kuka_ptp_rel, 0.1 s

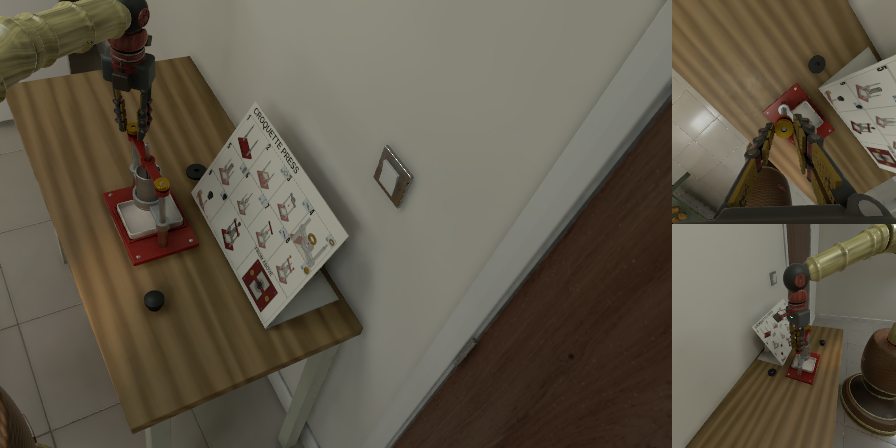R joints -30 23 18 63 0 75 167, 620 348 1015, 0 0 -100, 69 -72 0, 31. Torso joints 82. Base. Camera 203 -582 1944, 52 40 -75, 77 -61 20

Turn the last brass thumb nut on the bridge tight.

GRIP(37.5)
